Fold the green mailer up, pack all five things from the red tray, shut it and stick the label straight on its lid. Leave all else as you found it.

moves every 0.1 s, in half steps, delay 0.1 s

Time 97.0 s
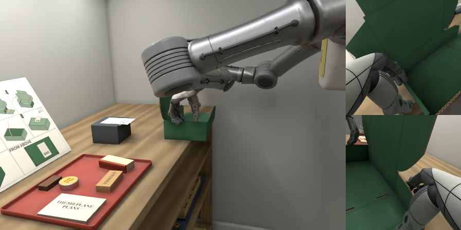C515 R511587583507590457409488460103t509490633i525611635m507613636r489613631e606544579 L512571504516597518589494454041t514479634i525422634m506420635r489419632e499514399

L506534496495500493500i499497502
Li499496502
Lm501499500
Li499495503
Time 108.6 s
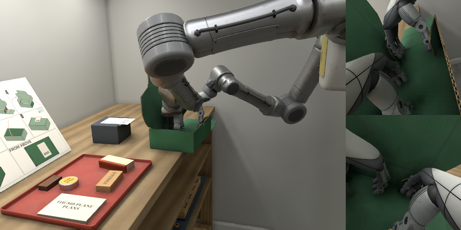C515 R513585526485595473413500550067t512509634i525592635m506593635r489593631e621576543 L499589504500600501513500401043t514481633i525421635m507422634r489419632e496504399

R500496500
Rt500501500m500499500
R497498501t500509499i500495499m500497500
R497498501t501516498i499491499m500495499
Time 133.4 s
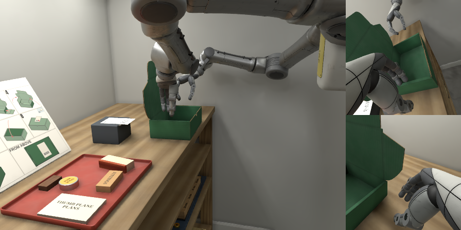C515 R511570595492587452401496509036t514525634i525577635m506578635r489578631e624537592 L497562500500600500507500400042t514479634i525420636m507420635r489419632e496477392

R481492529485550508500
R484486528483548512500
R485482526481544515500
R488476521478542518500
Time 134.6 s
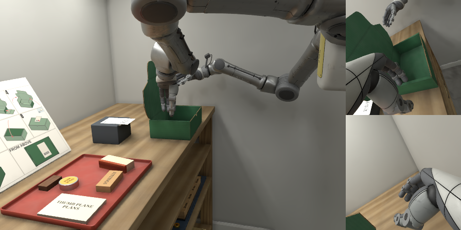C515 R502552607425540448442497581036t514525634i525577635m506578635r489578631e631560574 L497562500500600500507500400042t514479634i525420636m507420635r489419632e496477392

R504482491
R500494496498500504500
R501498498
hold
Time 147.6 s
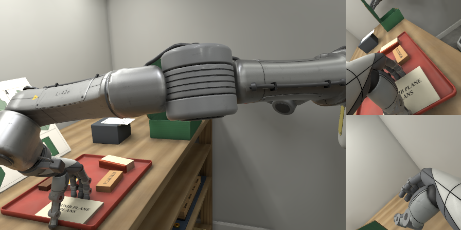C515 R504547605420527447445500583036t514525634i525577635m506578635r489578631e627572568 L440589395501600504473504404088t509508634i525405635m507402634r489404632e510515353

L505502507t500479503
L505496504t500479503
L504486502t499479503
L504474502t499480503e498482508
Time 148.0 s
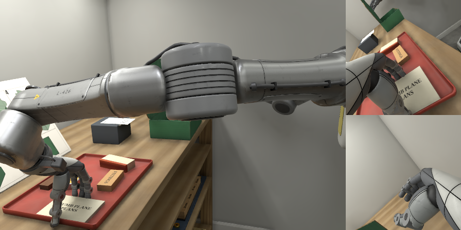C515 R503547605420527447445500583036t514525634i525577635m506578635r489578631e627572568 L440589396501600503473503404087t509507634i525404635m507402635r489404632e510515352

L504458502t499480503
L504452502t499481503
L504468500t499481503
L503486499t499481503i499515500
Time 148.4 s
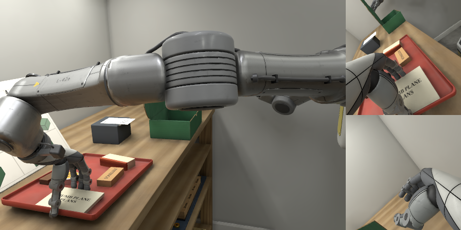C515 R504547605420527447445500583036t514525634i525577635m506578635r489578631e627573568 L440583396501600502473503404086t509506634i525404635m507402635r489404632e511511352

Lt499481503m500503500
Lt498482503
Lt498482503
Lt498482503
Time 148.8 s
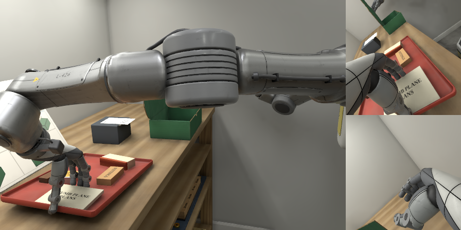C515 R503547605420527447445500583036t514525634i525577635m506578635r489578631e627573568 L440582396501600502473502404087t509506634i525403636m507402636r489404632e511510352

Lt499486499i500505499m500505499r500502500
Lt499490498m500506499
Lt497520496i501487500m499500500r500498500
Lt497522497m500497501
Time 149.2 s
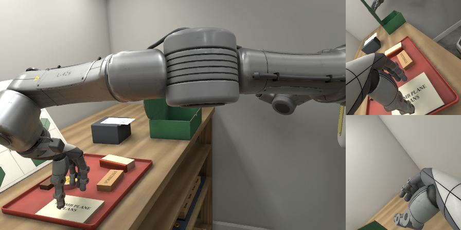C515 R504547605420527447445500583036t514525634i525577635m506578635r489578631e627573568 L440581396501600502473502404053t513483637i524418635m507408635r489407632e511510352

L505498503503502499500t499510497i500486500m500492500r500493500
L509502509508506497500t500501499i500489500m500491500r500491500
L511506514513506497500t500503500i500489500m500489500r500489500
L508508515515504496500t499507500i500491500m500490500r500491500
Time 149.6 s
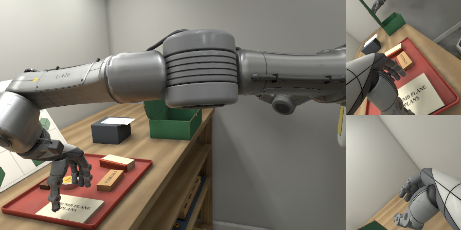C515 R504547605420527447445500583036t514525634i525577635m506578635r489578631e627573568 L441582397502600504471505404082t510499634i525401635m506401635r489400632e511511352

L506510510516502495500m500494500
L505510509516500495500e494534513
L505510504511500496500e496532509
L505512503505500498500e494526508
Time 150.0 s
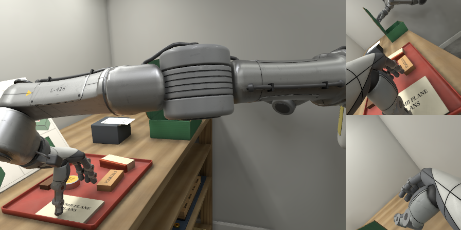C515 R503547605420527447445500583036t514525634i525577635m506578635r489578631e627572568 L442584400505599516470517406098t509506634i525392635m506391635r489391632e510516353

L506512505e499520506
L506512510e497520505
L507512512
L507510517t501495501
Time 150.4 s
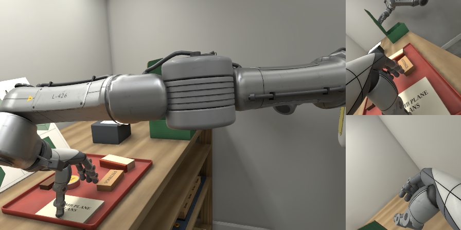C515 R504546605420526447445500583036t514525634i525577635m506578635r489578631e627572568 L442585401505598517470518406102t509510633i525392635m506391635r489391632e510519353

L508508520t501492502
L509506522t502489503
L509504518t502487504
L507496512t502485504
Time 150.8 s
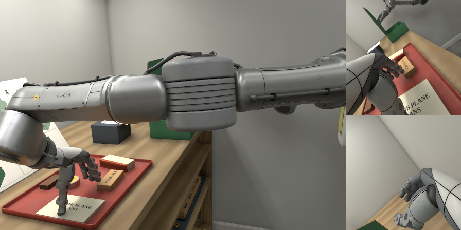C515 R504547605420527447445500583036t514525634i525577635m506578635r489578631e627572568 L443585405505599516470517406103t508514631i525392635m506391635r489391632e510519352

L504492502500500500500t502485504
L502492492492500503500t502488502
L499496484484500505500t501494501
L496500476479500507500t499505499
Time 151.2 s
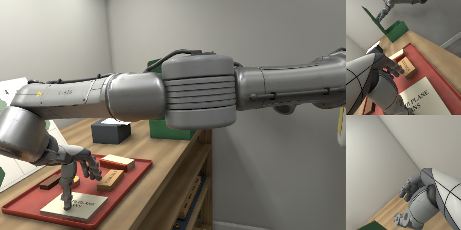C515 R503547605420527447445500583036t514525634i525577635m506578635r489578631e627572568 L443585405504599513469514406091t510499635i525392635m506391635r489391632e510517351

L497504479483500507500t499508498
L499502488492500503500t499507498
hold
Lt500502500
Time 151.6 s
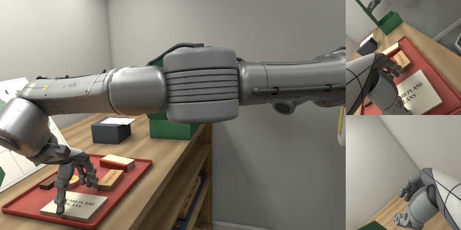C515 R504547605420527447445500583036t514525634i525577635m506578635r489578631e627572568 L442586400501600502469502405096t510504634i525392635m506391635r489391632e511516351

hold
L503500499
L502508496
L502516496
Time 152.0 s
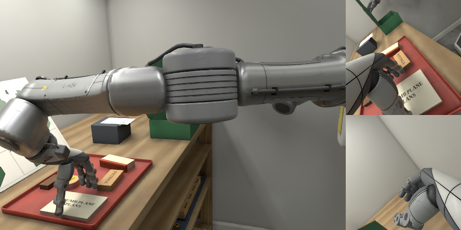C515 R504547605420527447445500583036t514525634i525577635m506578635r489578631e627572568 L442586400501600502469502405099t509507634i525392635m506391635r489391632e511516351

L503516499
L503512499
L503508499
L503508499
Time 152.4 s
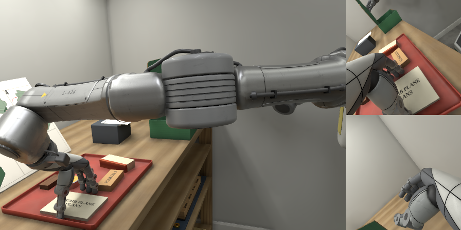C515 R504547605420527447445500583036t514525634i525577635m506578635r489578631e627572568 L442589400501600502469502405098t509506634i525392635m506391635r489391632e510518352

hold
L503508499t500501499
hold
L503508499
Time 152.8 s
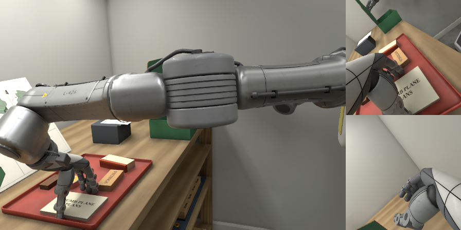C515 R504547605420526447445500583036t514525634i525577635m506578635r489578631e627572568 L442589400500600502469502405098t509506634i525392635m506391635r489391632e510518352

Lt500497500i500503500m500504500r500502500
Lt501494500i500507500m500507500r500505500
Lt502490501i500509500m500511501r500508500
Li500510500m500513501r500510500
Li500505500m500506501r500504500
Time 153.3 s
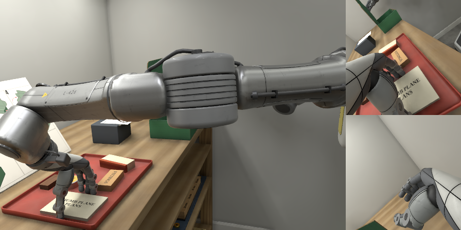C515 R504547605420526447445500583036t514525634i525577635m506578635r489578631e627572568 L442589400500600502469502405088t510503633i525400635m507396635r489398632e510518352

Lt500497500i500499500m500505500r500504500
Lm500505500r500503500
hold
Lm500505501r500499500
Lt501490501i500504500m500502500r500501500
Lt501482502i500509501m500505501
Lt501475501i499512501m500507500r500503500
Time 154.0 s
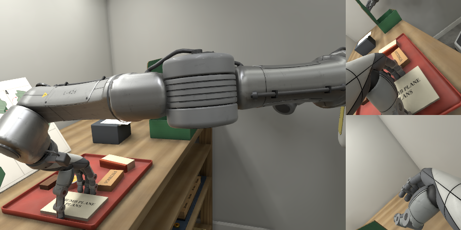C515 R504547605420526447445500583036t514525634i525577635m506578635r489578631e627572568 L442589400500600502469502405085t510502633i525401635m507400635r489402632e510518352

Lt501475501
Lt501476500r500503500
L503510499t501476500
Lt501476500
L504506497t501477500r500503500
L504500497t501477500
L503492499t501477500
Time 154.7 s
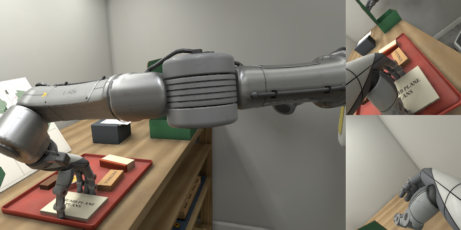C515 R504547605420527447445500583036t514525634i525577635m506578635r489578631e627572568 L441589399500600502469502405083t510500634i525402636m507401635r489403631e510518352

L504482500500498500500t500477500i500512500m500507500e496492505
L504468500t500478500r500503500e498484504
L504456500t500478500r500503500e498484504
L504460502t500479500r500503500e497490505
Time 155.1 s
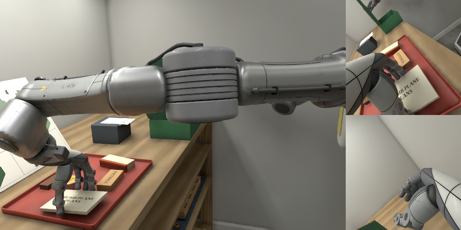C515 R503547605420527447445500583036t514525634i525577635m506578635r489578631e627573568 L441585399500600502470502405073t511494634i525405636m507404635r489406631e511515351

L504478502t499506500i500496500m500500501r500499500e494496508
Lt498512500i500493500m500498501
Lm500498500
hold
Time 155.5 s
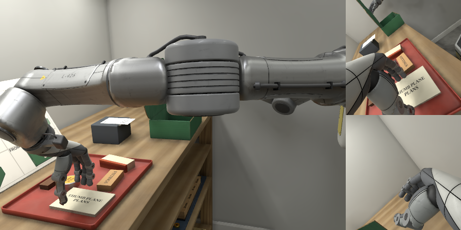C515 R503547605420527447445500583036t514525634i525577635m506578635r489578631e627572568 L442581399501600502470502405067t512490634i525407636m507406636r489405631e511513350

hold
Lt500501500
R505498503 L504496502
hold
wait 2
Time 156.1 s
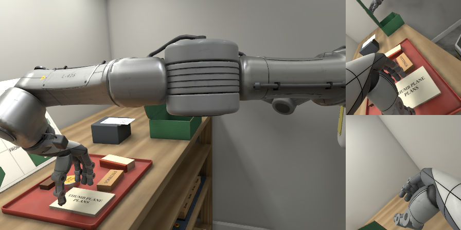C515 R504547605420527447445500583036t514525634i525577635m506578635r489578631e627572568 L442581399501600502470502405071t511493634i525406636m507405635r489405631e511513350

hold
hold
R505498503
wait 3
L513496511507504499500t499504500i500495500m500496500r500495500
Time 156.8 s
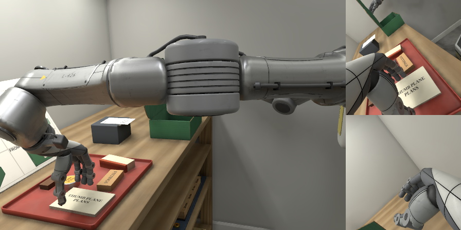C515 R504546605420527447445500583036t514525634i525577635m506578635r489578631e627572568 L442581399501600502470502405071t511493634i525406636m507405635r489405631e511513350

L520494523515506496500t499507500i500492500m500492500r500492500
L522498528519504494500t498510500i500490500m500490500r500490500
L521504526520502492500t498510500i500490500m500490500r500490500
L516510521519500494500
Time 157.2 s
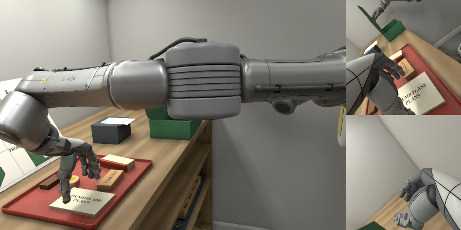C515 R504546605420527447445500583036t514525634i525577635m506578635r489578631e627572568 L445581404503599510467511406086t510500634i525398636m507398635r489397632e512514350

L514514516516500495500
L511518510
L507518504503500499500
L502510496
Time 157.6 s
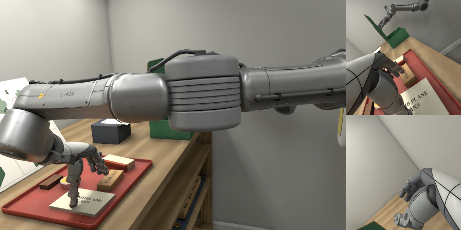C515 R504547605420527447445500583036t514525634i525577635m506578635r489578631e627572568 L447584407507598521468522408099t509507634i525391636m507392635r489391632e511518349

L499508488t500499500
L495508482
L494506479t500501499
L497502483500500500500t499505498
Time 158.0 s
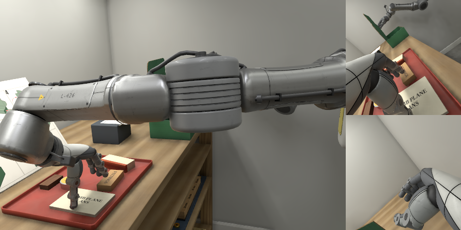C515 R504547606420526447445500583036t514525634i525577635m506578635r489578631e627572568 L447584406507598520468521408094t510502635i525391636m507392635r489391632e511519350

L499494488497500501500
L498492490489500504500t499505499
L496492489481500506500t500501500
L497498487476500508500e495480511
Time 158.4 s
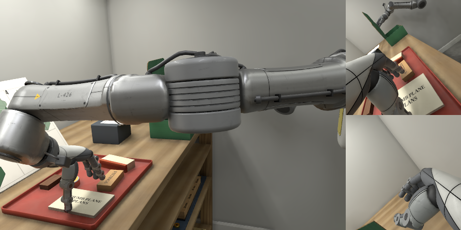C515 R504547605420527447445500583036t514525634i525577635m506578635r489578631e627572568 L445584403506599516467517407099t509507633i525391636m507391635r489391632e512518349

L497502487478500509500
L499502493487500505500t500499500
L502500496
hold
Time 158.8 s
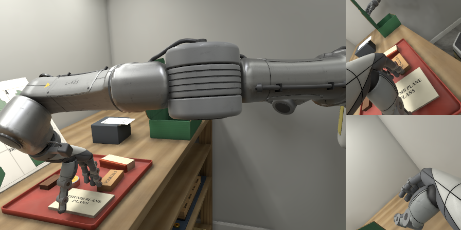C515 R504547606420527447445500583036t514525634i525577635m506578635r489578631e627572568 L444585400501600502467502406099t509507633i525391636m507391635r489391632e512514350

hold
L498500504
L495506506
L497512505
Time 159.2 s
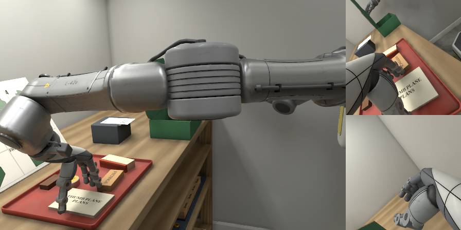C515 R504546605420527447445500583036t514525634i525577635m506578635r489578631e627572568 L444585400501600502467502406099t509506633i525391636m507391635r489391632e511515350

L499516502
L502516501
L502514501
hold
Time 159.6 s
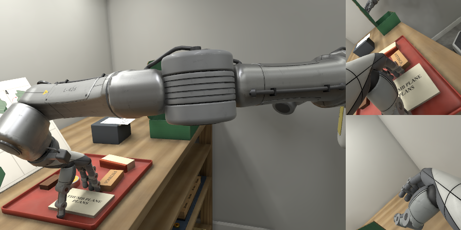C515 R504547605420527447445500583036t514525634i525577635m506578635r489578631e627572568 L443589401501600502467502406099t509506633i525391636m507391635r489391632e510517352

L504502500
hold
hold
Lt501496501m500502501r500501500
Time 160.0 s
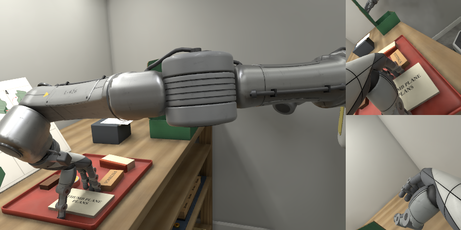C515 R504547605420527447445500583036t514525634i525577635m506578635r489578631e627572568 L443589401501600502467502406099t509507633i525391636m507391635r489391632e510517352

Lt501493500i500503499m500506500r500505500
L502502501t502490500i500506499m500509500r500508500
Lt502487500i500509499m500512500r500510500
Lt501493501i500509500m500506501r500504500
L504504502500500500500t500497500i500501500m500501500r500504500
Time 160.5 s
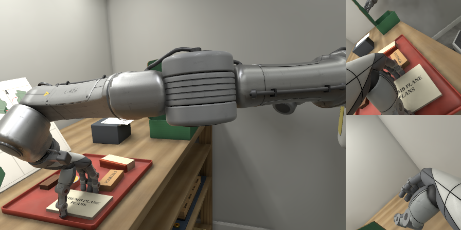C515 R504546605420527447445500583036t514525634i525577635m506578635r489578631e627572568 L442589401500600501467502406084t510499633i525398635m507398635r489400631e510517352

Lt501489501i500504501m500503500r500501500
Lt501480501i500508501m500504500r500502500
Lt501474500i499512501m500506500r500502500
Lt501475500m500507500r500503500
L505504503t501476500
Lt501476500
L505504504t501476500r500503500
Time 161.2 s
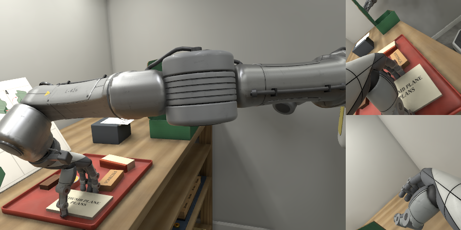C515 R504547605420527447445500583036t514525634i525577635m506578635r489578631e627572568 L443589401500600501467501406083t511499634i525400635m507399635r489401631e510517352

Lt501476500
Lt501476500
Lt501476500r500503500
L505502503t501476500
Lt501476500
L504502502t501476500
Lt501476500r500503500
Lt501476500
Lt501476500
L504498502t501476500
L504494502t501476500
L504490502t501476499
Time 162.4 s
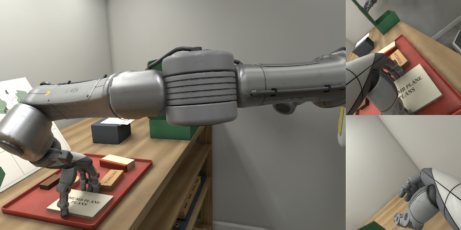C515 R504547605420527447445500583036t514525634i525577635m506578635r489578631e627572568 L443589401500600501467501406082t511499634i525400635m507400635r489402631e510517352

L504486502t501476499r500503501
L504484502t501477499
L503482499t500478500i500513501r500503500
L503480499t499490499i500506500
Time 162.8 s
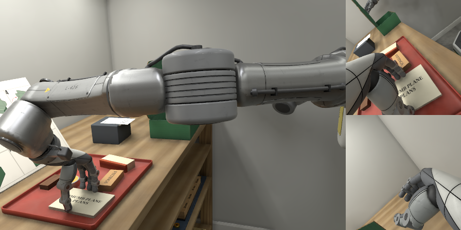C515 R504546605420527447445500583036t514525634i525577635m506578635r489578631e627572568 L443587402500600502467502406067t512487634i524405636m507401635r489405632e511516351

L502474501t499495500i500503500m499503500
L504470502t499499500i500501500m499502500
L504470502t499501500i500499500m500501500r500499500
L504480500t499503500i500498500
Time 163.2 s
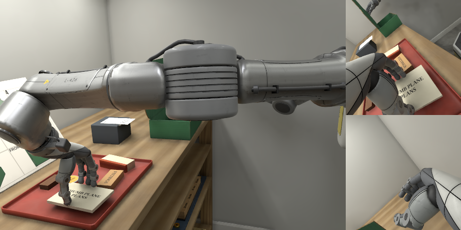C515 R504547605420527447445500583036t514525634i525577635m506578635r489578631e627572568 L443582401501600502467502406067t512487634i525405636m506402635r489407631e511514351

Lt499506499i500500499m500503500r500498500
hold
hold
Lt500501500
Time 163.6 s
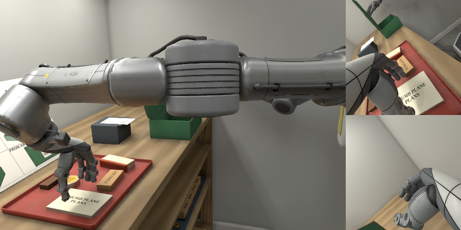C515 R504547605420527447445500583036t514525634i525577635m506578635r489578631e627572568 L443580401500600502467502406070t512492634i525406635m506405635r489405631e511513350

L504498502
Lt500501500i500498500m500499500r500498500
L499502502t499505500i500495500m500495500r500495500
L497506501497500501500t499508500i500492500m500492500r500492500
L499510502t498510500i500490500m500490500r500490500
L502512501497500501500
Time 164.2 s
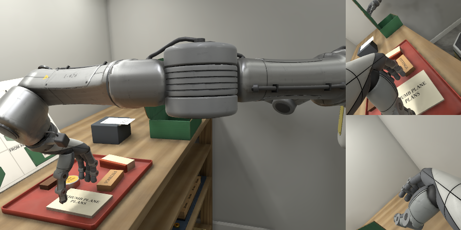C515 R504547605420527447445500583036t514525634i525577635m506578635r489578631e627572568 L442581402500600501467501406084t510499634i525399635m506399635r489398631e511514352

L504516500
L504516500496500503500
L504516502
L504514502
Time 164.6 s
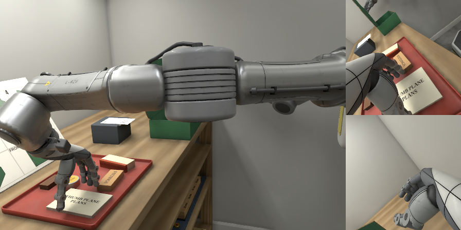C515 R504547605420527447445500583036t514525634i525577635m506578635r489578631e627572568 L442585402500600499467499406094t510504634i525393635m506394635r489393631e510515352

L504514500
L503512499
L502510501
L502506501
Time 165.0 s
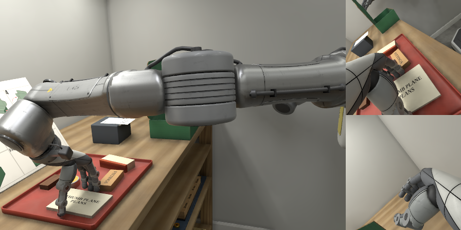C515 R504547605420527447445500583036t514525634i525577635m506578635r489578631e627572568 L442588402500600498467498406094t510505634i525393635m506394635r489393631e510517352

L502506501
Lm500499501
hold
hold
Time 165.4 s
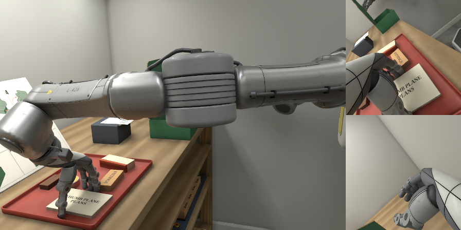C515 R504546605420527447445500583036t514525634i525577635m506578635r489578631e627572568 L442589402499600500467499406094t510505634i525393635m507394635r489393631e510518352

L503504499501500498500t500497500i500504500m499504501r500502500
L503502499505500498500t501494500i500507500m499507500r500506500
L504502502t501491500m500511500r500509500
Lt501494500i500506500m500505500r500505500
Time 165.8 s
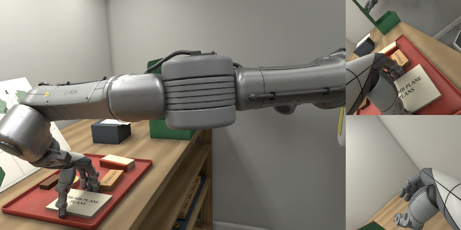C515 R504547606420527447445500583036t514525634i525577635m506578635r489578631e627572568 L442589402500600502467502406087t510502633i525399635m506399635r489397631e510518352

Lt500497500i500502500m500500501r500505500
Lt500493501i500503500m500501500r500505500
Lt500490501i500504501m500502500
Lt500490501r500501500
Lt501489501i500505500m500503500
Lt501489501i500504500
hold
L504500502
L504498502
hold
L504496502
L504494502
L504492500
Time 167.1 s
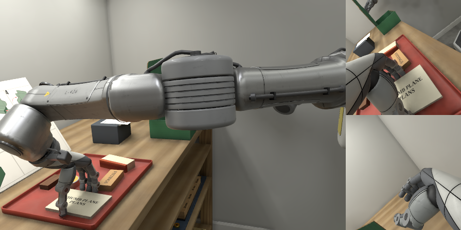C515 R504547605420527447445500583036t514525634i525577635m506578635r489578631e627572568 L442589402500600502467502406084t510501633i525401635m506401635r489403631e510518352

L504490500
L503490499
L502488501
L502488501
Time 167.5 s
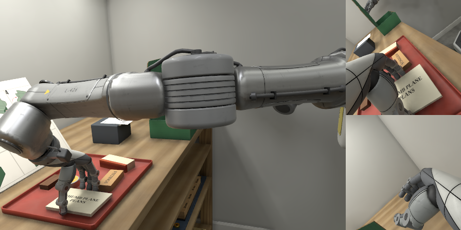C515 R504546605420527447445500583036t514525634i525577635m506578635r489578631e627572568 L442588402500600502467502406084t510501633i525401635m507400635r489403631e510518352

L504486500
L504486500
hold
L502494501
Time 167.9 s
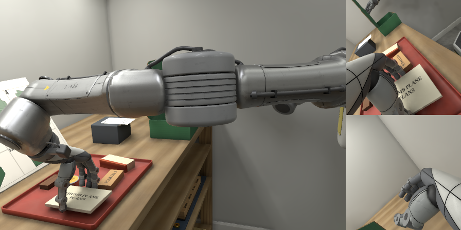C515 R504547605420527447445500583036t514525634i525577635m506578635r489578631e627572568 L442586402500600502467502406084t510501633i525401635m507400635r489403631e511517351

hold
hold
L504482502
L506466505
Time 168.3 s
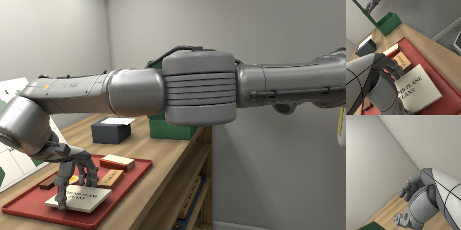C515 R504547605420527447445500583036t514525634i525577635m506578635r489578631e627572568 L442585402500600502467502406084t510501633i525401635m507400635r489403631e510517351

L516458521500500500500e501476503
L526460542
L537468565500498500500
L549476582
